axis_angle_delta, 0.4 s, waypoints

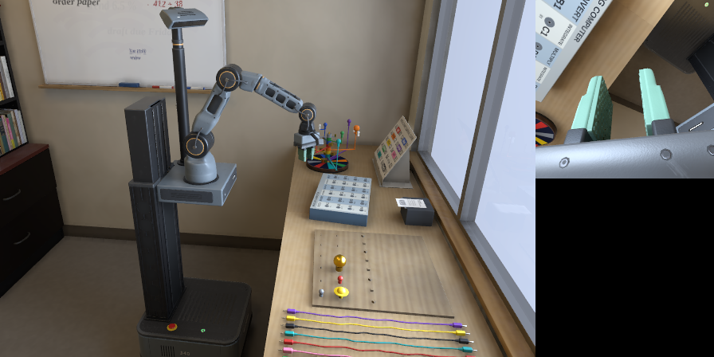R 518 -1 261, 0 0 -100, -72 -70 0, 29. Base. Camera 589 -1683 896, -12 91 -40, 99 14 1

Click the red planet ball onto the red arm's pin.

position: 0.0 0.0 0.0
base: 11.1 0.1 0.5
